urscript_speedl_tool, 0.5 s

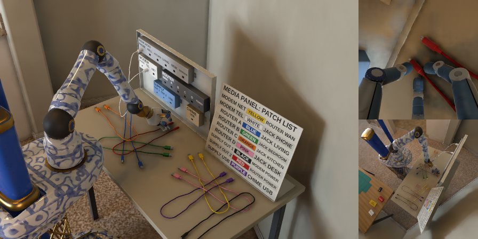R -59 1231 1605, 56 71 43, -57 71 -42, 22, tips 0 -19 147, 16 9 146, -16 9 146. Base. Camera 2030, 0 60 80, 100 0 0

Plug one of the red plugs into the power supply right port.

speedl(in_tool([0.000, 0.004, 0.006, 0.00, -0.01, -0.01]), a=5)
rq_move(225)
set_thumb([0.000, 0.004, 0.000])
set_index([-0.020, -0.005, -0.001])
set_middle([0.019, -0.005, -0.002])
set_base([0.000, 0.000, 0.000])
